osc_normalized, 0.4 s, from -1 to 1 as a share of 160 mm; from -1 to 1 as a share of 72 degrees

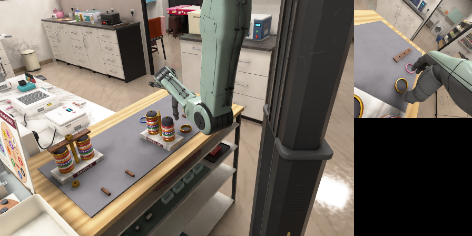R 238 -431 116, -1 1 -100, -57 -82 0, 77, tips 20 8 149, 28 104 150, 5 104 150, -16 104 146. Base. Camera 120 630 723, 12 -85 -51, -99 -10 -7

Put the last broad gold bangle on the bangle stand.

[-0.021, -0.033, -0.373, 0.000, 0.000, 0.000, -0.35, 0.000, 0.000, 0.000, 0.000, 0.000, 0.000, 0.000, 0.000, 0.000, 0.000, 0.000, 0.000, 0.000, 0.000, 0.000]
